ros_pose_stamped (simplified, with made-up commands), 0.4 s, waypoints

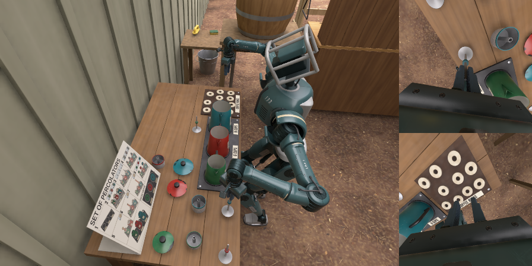R 329 -430 221, -1 0 -100, -39 -92 1, 26. L 271 473 152, 0 1 -100, 75 -67 0, 7. Base. Camera 347 1012 1103, 8 -69 -72, -99 -12 0
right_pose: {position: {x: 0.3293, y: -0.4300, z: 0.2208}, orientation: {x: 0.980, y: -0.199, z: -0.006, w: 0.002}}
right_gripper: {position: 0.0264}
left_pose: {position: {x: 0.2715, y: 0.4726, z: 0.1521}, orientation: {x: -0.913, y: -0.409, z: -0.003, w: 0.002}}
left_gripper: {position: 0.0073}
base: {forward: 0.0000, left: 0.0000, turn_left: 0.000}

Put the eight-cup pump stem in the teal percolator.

right_pose: {position: {x: 0.3293, y: -0.4301, z: 0.2207}, orientation: {x: 0.980, y: -0.199, z: -0.006, w: 0.002}}
left_pose: {position: {x: 0.2842, y: 0.3712, z: 0.2608}, orientation: {x: -0.925, y: -0.380, z: 0.000, w: 0.003}}
left_gripper: {position: 0.0004}
base: {forward: 0.0000, left: -0.0002, turn_left: 0.000}
